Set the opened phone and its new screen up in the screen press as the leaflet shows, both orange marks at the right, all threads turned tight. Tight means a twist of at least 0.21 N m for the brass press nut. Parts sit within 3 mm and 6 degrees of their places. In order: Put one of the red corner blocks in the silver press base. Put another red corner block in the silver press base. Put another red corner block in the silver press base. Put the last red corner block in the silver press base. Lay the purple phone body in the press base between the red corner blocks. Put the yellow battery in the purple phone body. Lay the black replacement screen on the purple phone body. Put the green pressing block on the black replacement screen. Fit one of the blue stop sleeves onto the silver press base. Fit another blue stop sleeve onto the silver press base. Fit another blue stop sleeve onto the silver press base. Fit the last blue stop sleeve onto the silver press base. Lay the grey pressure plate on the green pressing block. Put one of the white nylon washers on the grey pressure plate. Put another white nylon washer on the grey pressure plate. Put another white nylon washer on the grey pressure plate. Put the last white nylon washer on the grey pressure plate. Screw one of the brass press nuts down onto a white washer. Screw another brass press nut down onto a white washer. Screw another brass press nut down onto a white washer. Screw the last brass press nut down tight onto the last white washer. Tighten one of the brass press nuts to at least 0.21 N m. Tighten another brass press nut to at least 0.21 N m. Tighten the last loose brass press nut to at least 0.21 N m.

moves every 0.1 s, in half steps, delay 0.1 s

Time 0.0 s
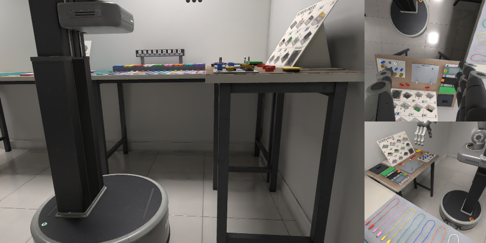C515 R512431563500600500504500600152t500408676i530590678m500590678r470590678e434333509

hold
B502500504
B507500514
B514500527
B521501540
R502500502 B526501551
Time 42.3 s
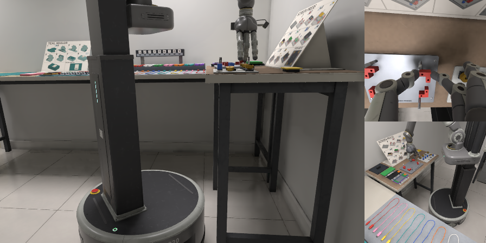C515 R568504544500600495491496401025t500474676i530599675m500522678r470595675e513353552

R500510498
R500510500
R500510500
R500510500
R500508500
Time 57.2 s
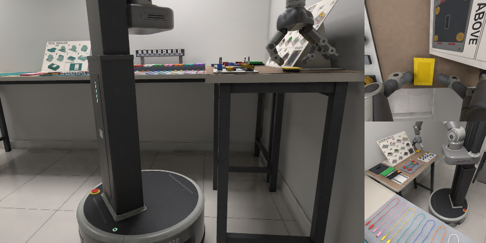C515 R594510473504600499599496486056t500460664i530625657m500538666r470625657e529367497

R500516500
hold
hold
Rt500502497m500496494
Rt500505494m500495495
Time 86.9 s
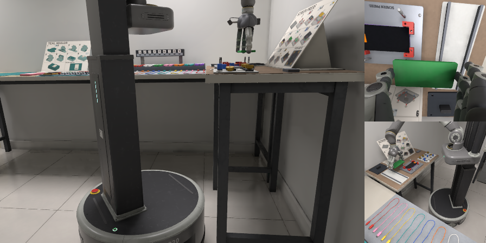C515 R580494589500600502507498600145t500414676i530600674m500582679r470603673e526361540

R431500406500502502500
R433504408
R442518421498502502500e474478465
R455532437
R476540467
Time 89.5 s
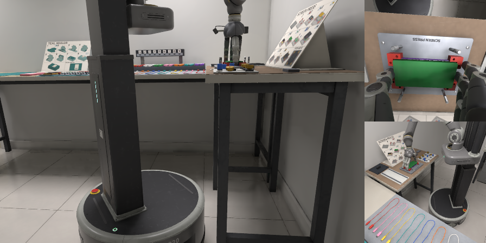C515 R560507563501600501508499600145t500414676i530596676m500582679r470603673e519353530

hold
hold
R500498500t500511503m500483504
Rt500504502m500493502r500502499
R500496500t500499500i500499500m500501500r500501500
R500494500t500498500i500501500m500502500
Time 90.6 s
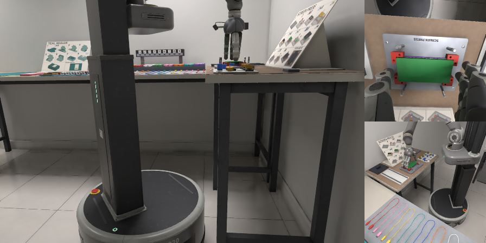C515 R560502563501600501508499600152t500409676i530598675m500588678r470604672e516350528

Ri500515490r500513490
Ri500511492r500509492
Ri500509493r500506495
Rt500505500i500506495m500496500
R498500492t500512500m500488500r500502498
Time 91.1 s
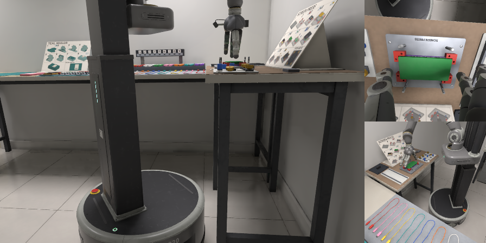C515 R560500563501600501508499600152t500407676i530621660m500590678r470623659e514349528

R497498482m500489500
R494498468t500510499m500490499
R490496455t500508499m500490499
R487496443500498500500t500507500m500489500
R486496435t500506500m500488500
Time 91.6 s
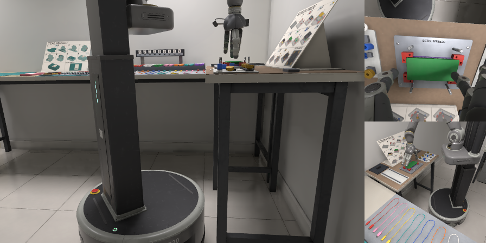C515 R558499556501600501508499600129t500422676i530624657m500574678r470621660e512348524

R484496429t500507500m500488500
R486496427502500500500t500507500m500488500
R484496427t500508499m500488500
R484496427t500508499m500488500
R484496427t500509500m500488500
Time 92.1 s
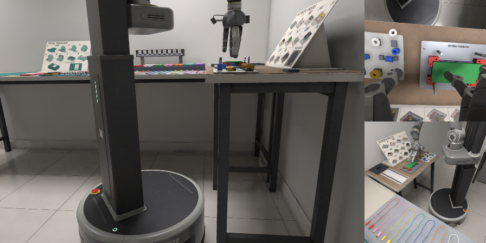C515 R554498536501600503507497600101t500432676i530624657m500556678r470621660e506345514

R484496427500498502500t500509500m500488500
R486494427t500510500m500488500
R486496427t500510500m500488500
R484496429t500510500m500488500
R484496429t500511500m500488500
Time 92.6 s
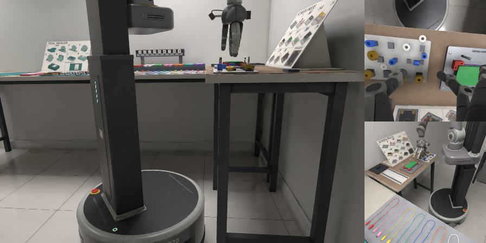C515 R550497516501600503506497600070t500445676i530624657m500538678r470621660e500343504

R486496431500498500500t500512500m500495500
R486498435t500512500m500495500
R487504443t500512500m500496500
R491508453t500512500
R495512474t500512500
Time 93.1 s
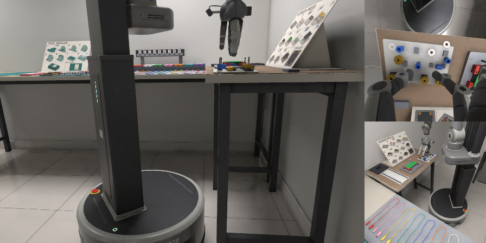C515 R546497498501600504505496600043t500460676i530624657m500526678r470621660e495343496

R499516490t500502499m500496499r500503497
Rt500504498i500495504m500491497r500501499
R500502500t500501500i500501500m500499500r500504496
Rt500506499i500499501m500496499r500503497
Rt500509498i500494505m500492497r500499500
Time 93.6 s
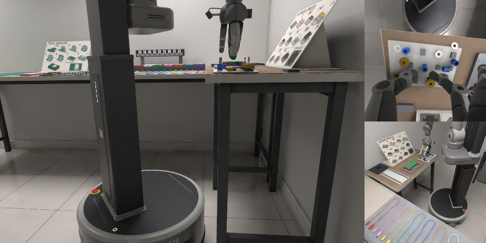C515 R545500494500600504505496600026t500470675i530622659m500519676r470620661e496344493

Rt500500501i500502499m500504501r500505495
Rt500500501m500507502r500505496
Rr500506495
Rm500504501r500505496
Rr500505496
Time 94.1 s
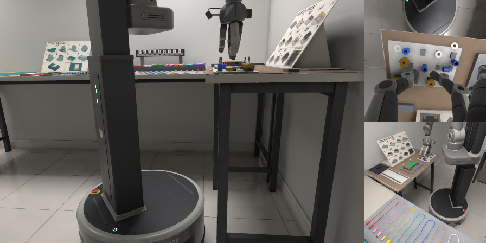C515 R545500494501600503505497600027t500473675i530624658m500523678r470620661e496344494

hold
Rr500502498
Rr500502498
hold
Rr500503497
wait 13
R500516500
R502532500
R502538502
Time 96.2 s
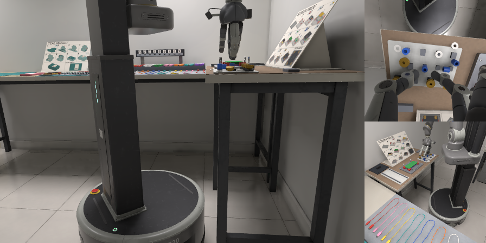C515 R545501494501600503505497600028t500473676i530624657m500524678r470622659e498345493

R500534500
R498520500500500500500
hold
hold
Rt500503500m500496500r500502498
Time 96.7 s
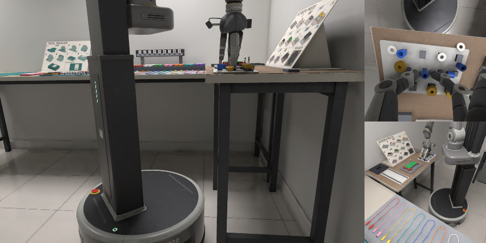C515 R545508494500600504505496600028t500473676i530624657m500524678r470622659e504349491

Rt500504500m500495500
Rt500504500
Rt500504500m500495500r500503497
Rt500504500m500495500
Rt500504500m500495500
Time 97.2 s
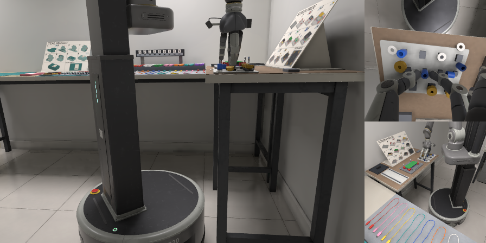C515 R545508494500600504505496600019t500477676i530624657m500519678r470621660e504349491

Rt500499500m500499500
Rt500502499i500498501m500495498r500503497
Rt500505498i500494505m500491496r500499501
Rt500508497i500493506m500489495r500495504
R500496502i500492506m500490496r500493506
R500480504i500492506r500492506
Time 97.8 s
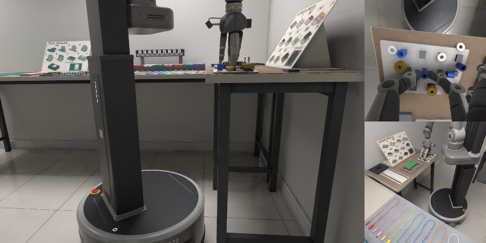C515 R545508494500600504505496600014t500479675i530620661m500516677r470618663e504349491

R499462514i500492506r500493505
R499458552i500492505
R501466592i500492505r500499501
R502476616500502502500i500492505
R501482622i500492505
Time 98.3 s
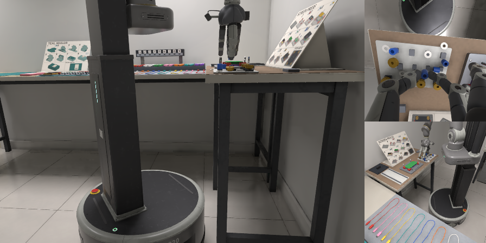C515 R545499505500600503506497600013t500479675i530607670m500516677r470607671e498343499

R499486624502502500500i500492504
R499486626
R499486626
R501486626502500500500i500497501
R501486624502502500500
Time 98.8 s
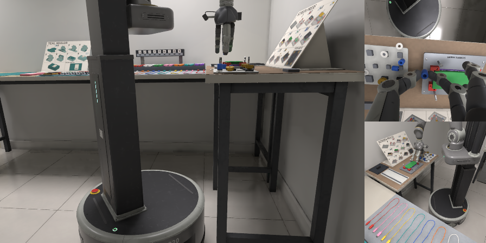C515 R545495540500600503507497600013t500479675i530597675m500516677r470608670e499341516

R501486624
R499490620
R500498608
R500512574
R500524538
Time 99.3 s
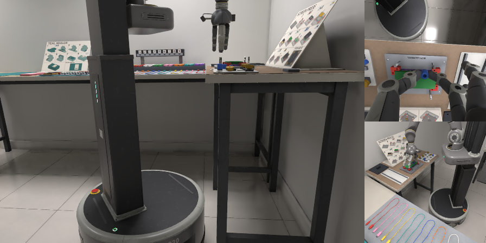C515 R545492574500600503508497600013t500479675i530595676m500516677r470608670e503343531

R501518514
hold
hold
R498500498
R500500498500502500500
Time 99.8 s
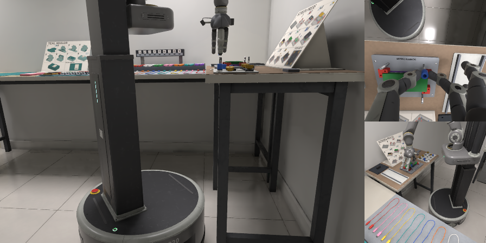C515 R545495579500600504508496600013t500479675i530595676m500516677r470608670e507345534

R500500500
R500500500500500500500
hold
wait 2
R498502500
R498504500502500496500
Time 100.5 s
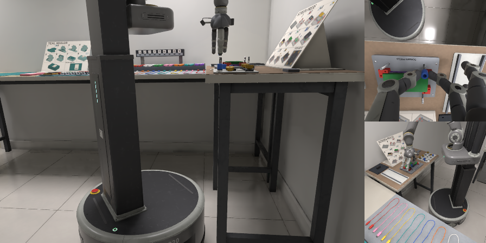C515 R545496579500600504509496600013t500479675i530595676m500516677r470608670e507345534

R498508500
R500508500
R500510498
R500510498
R500510500
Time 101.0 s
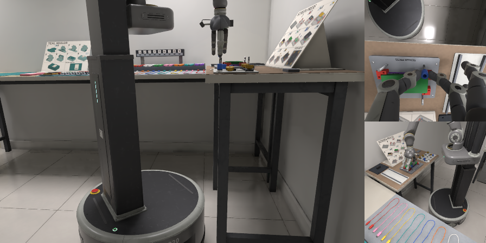C515 R545498579502600505509495600013t500479675i530595676m500516677r470608670e508346535

R500510500
R500510500
R500510500
R500510500
R500510500
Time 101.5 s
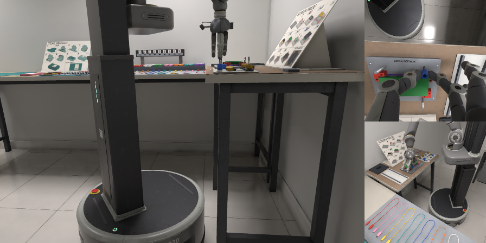C515 R545501579502600505509495600013t500479675i530595676m500516677r470608670e510347536

R500510500
R500508500
R500508500
R500510500
R500510500
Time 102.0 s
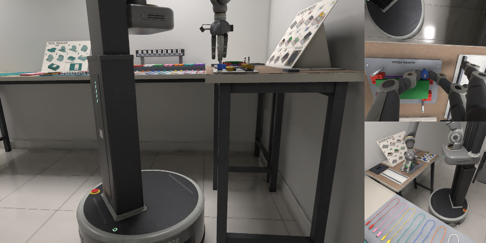C515 R545503579502600505509495599013t500479675i530595676m500516677r470608670e511349538

R500510500
R500510500
R500510500
R500510500
R500508500
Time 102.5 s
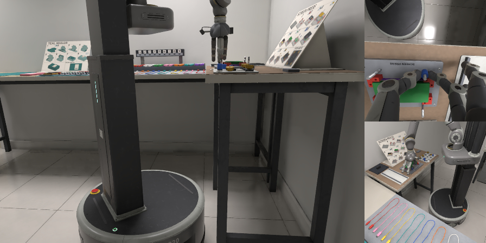C515 R545506579502600505509495600013t500479675i530595676m500516677r470608670e513350539

R500506500
hold
hold
hold
Rt500504499m500495499
R500498500t500501500m500499500
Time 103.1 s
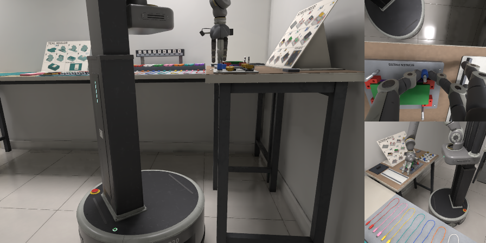C515 R545508579502600505509495600013t500479675i530595676m500516677r470608670e514351540

R500496500t500498500m500501500
R500492500t500497500m500502499
R498478500t500496500m500503499
R498462496500504500500t500496500m500504500e477480475
R499446484500522500500t500498500i500510495m500505500r500505496
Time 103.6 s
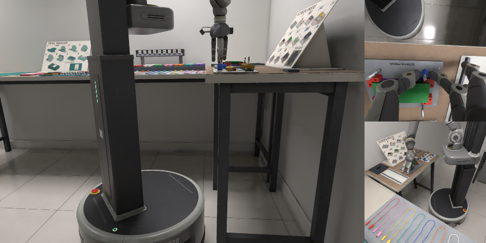C515 R545505579502600505509495599019t500476675i530595676m500518677r470608670e512350539

R500438470500542500500t500499500i500519489r500509494
R497456454500566500500t500499500i500520488m500503500r500510493
R495482442500586502500i500518488m500502501r500511491
R497496438500594502500i500511492r500508493
R497500436500596502500i500507494r500505496
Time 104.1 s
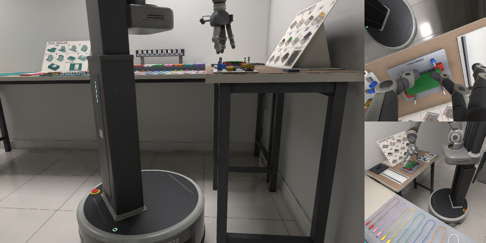C515 R544493569504600503555495583027t500474676i530616664m500524678r470619662e499341533

R495500436500596500500i500504496
R496500434500594500500r500505496
R495500436500594502500
R495500436500596502500i500501499r500501499
R495500436498596500500r500501499
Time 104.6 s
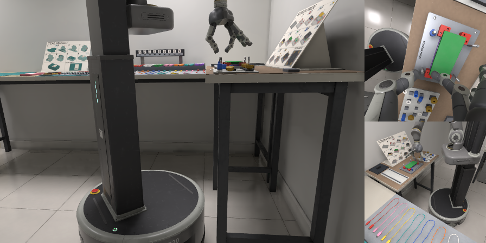C515 R543493551504600500600496505028t500474676i530624657m500524678r470624658e494339533

R497500436498594500500
R497500436500594500500r500502498
R498500434500594500500
R496500434500594500500
R495504438500592500500
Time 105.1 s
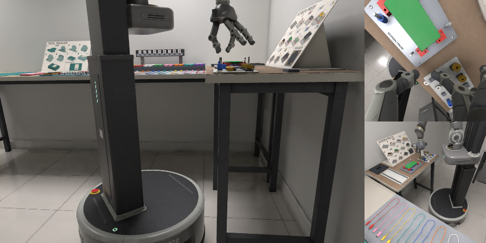C515 R542493532502600497563496422028t500474676i530624657m500524678r470623659e492338532

R497514442500586500500r500503497
R499524448498574500500
R500534468498544500500
R499538490498516500500e540518496
R500524498e524512495
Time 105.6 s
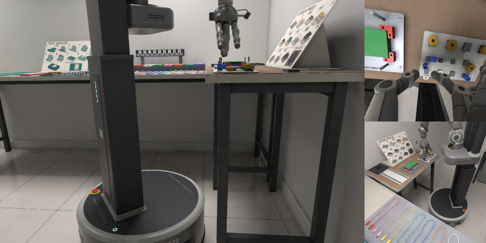C515 R542498518500600497496497400028t500474676i530624657m500524678r470623659e499341532

R500506500e508504500
Re500500502
hold
hold
R500500500
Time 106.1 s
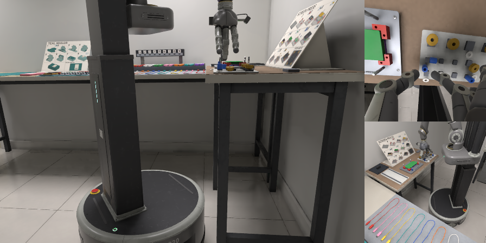C515 R541501518500600496494496400028t500474676i530624657m500524678r470622659e502342531

hold
hold
R500516498
R500532498502500500500
R500536498
R500532498
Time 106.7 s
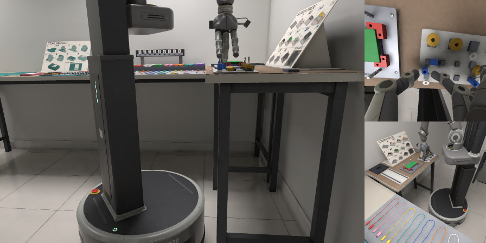C515 R541506518499600497494497400028t500474676i530624657m500524678r470622659e506344530

R498520500
hold
hold
hold
Rt500504500m500495500r500502498
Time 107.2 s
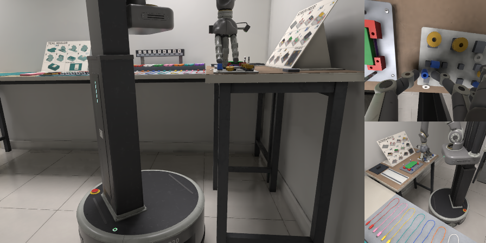C515 R541509518500600497495497400028t500474676i530624657m500524678r470622659e510347529

hold
Rt500504500m500495500
Rt500504501m500494500
Rt500504501m500495500
Rt500505500m500494500
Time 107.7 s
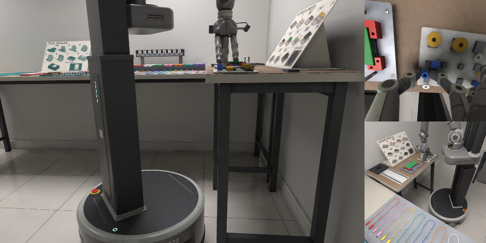C515 R541509518500600497495497400016t500478676i530624657m500518678r470621660e510347529

Rt500502499m500497499
Rt500504498i500498502m500493497r500501499
Rt500506497i500495505m500489495r500497502
Rt500507497i500493506m500488495r500493505
R500490502t500508497i500492506m500488495r500493506
